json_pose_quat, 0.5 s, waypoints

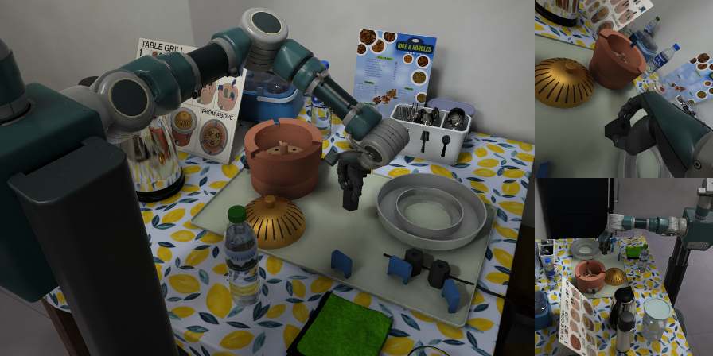R -137 -592 144, 0 -1 -100, 81 -58 0, 31, tips 15 23 124, 23 69 125, 6 69 125, -9 40 59, -21 39 53. Base. Camera -560 183 845, 53 -60 -60, -77 -63 -4
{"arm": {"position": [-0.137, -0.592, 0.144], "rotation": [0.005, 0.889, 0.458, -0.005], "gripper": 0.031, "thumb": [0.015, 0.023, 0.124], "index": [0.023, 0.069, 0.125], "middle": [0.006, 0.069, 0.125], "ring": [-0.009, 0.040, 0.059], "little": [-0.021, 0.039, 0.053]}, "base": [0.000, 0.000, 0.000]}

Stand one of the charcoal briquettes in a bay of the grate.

{"arm": {"position": [-0.014, -0.620, 0.207], "rotation": [0.002, 0.756, 0.654, -0.003], "gripper": 0.016, "thumb": [0.016, 0.040, 0.120], "index": [0.022, 0.060, 0.123], "middle": [0.006, 0.060, 0.122], "ring": [-0.010, 0.042, 0.056], "little": [-0.021, 0.040, 0.052]}}
